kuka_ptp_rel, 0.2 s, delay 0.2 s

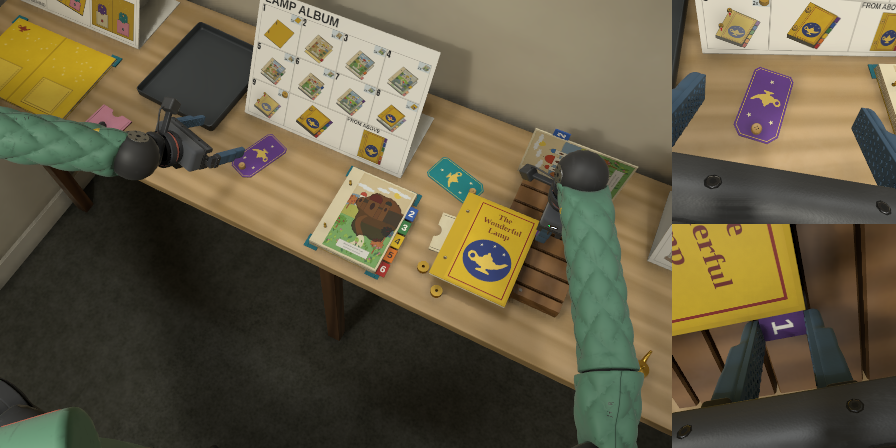R joints 91 48 -83 76 -89 97 -63, 918 -415 68, -2 3 -100, 100 3 -2, 31. L joints -29 131 29 131 47 -36 -91, 737 248 180, 80 -19 -58, -23 -97 0, 110. Torso joints 459. Base. Camera 229 -347 1193, 39 25 -89, 49 -87 -3

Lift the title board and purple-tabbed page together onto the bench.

R: PTP_REL {A1 -0.33, A2 0.61, A3 0.18, A4 -3.54, A5 -0.32, A6 0.06, A7 -4.00}
R: GRIP(0.0)
